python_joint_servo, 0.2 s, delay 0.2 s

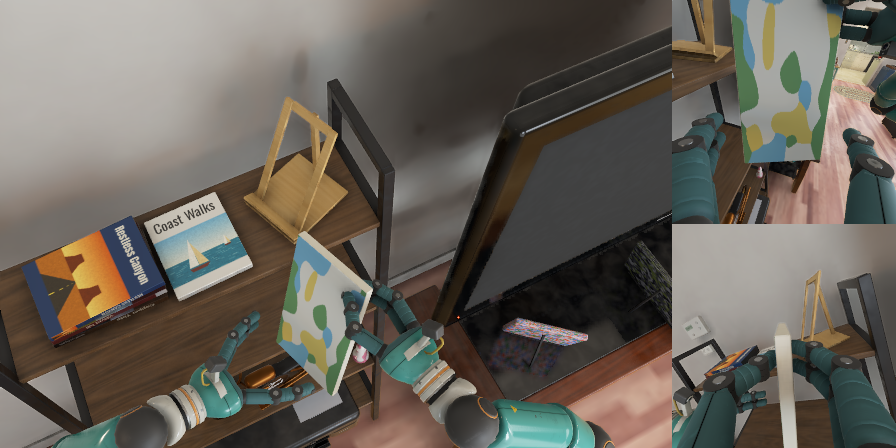R joints 74 46 -18 129 43 -64 155, 476 -17 1350, 73 68 4, 64 -68 -36, 8, tips 0 -13 145, 12 12 146, -12 12 146. L joints 51 57 0 137 -104 69 -61, 422 105 1226, 60 -74 -31, -75 -65 10, 126, tips 0 75 145, 12 -74 147, -12 -74 147. Torso joints 480. Camera 122 -4 2235, 47 2 -88, 4 -100 0
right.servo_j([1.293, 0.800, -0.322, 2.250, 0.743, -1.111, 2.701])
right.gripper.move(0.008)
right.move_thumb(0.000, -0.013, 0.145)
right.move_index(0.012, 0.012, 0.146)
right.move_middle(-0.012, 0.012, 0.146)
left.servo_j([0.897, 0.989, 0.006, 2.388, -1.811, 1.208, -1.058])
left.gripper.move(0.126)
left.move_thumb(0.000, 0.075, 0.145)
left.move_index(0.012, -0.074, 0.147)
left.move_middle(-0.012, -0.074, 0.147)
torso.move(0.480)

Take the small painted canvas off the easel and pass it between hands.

right.servo_j([1.206, 0.716, -0.317, 2.340, 0.638, -1.187, 2.678])
right.gripper.move(0.000)
right.move_thumb(0.000, 0.017, 0.128)
right.move_index(0.012, -0.011, 0.134)
right.move_middle(-0.012, -0.011, 0.134)
left.servo_j([0.982, 0.965, -0.091, 2.376, -1.898, 1.242, -0.976])
